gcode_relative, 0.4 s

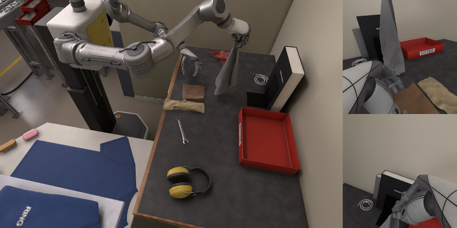R 833 -29 1311, 14 34 -93, 99 -5 13, 0, tips 18 47 135, 24 56 136, 6 54 137, -11 51 131. L 616 29 1041, 1 -49 -87, -100 7 -5, 44, tips 14 -21 135, 25 -81 135, 7 -81 136, -11 -81 131. Base. Camera 689 -902 1820, -12 61 -78, 98 19 -1

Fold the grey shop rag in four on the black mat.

T1 G91 G1 X0.0 Y-0.3 Z0.0
T1 M100 (thumb) 0.0 0.1 -0.9
T2 G91 G1 X-12.3 Y-24.8 Z-37.7 A12.3 B-2.5 C3.6 S43.5
